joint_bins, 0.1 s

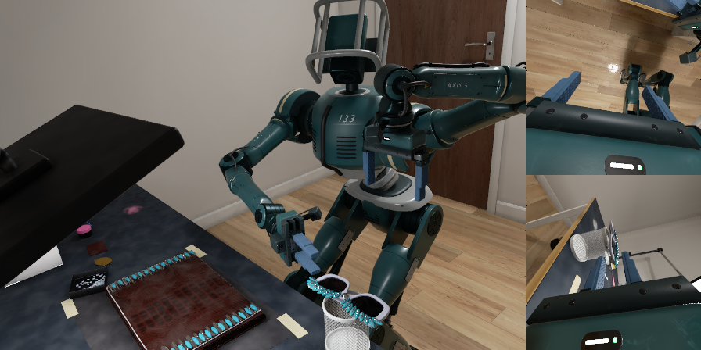R joints 74 -4 -90 70 -123 -1 -72, 490 301 877, 25 97 -5, 2 5 100, 30. L joints 6 118 18 115 126 -98 31, 315 362 999, 0 0 -100, 0 -100 0, 110. Torso joints 225. Camera 980 863 1372, -53 -76 -37, -79 60 -11

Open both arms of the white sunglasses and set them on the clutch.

129 125 126 124 149 123 110 70 128 129 129 127 129 127 127 255 126
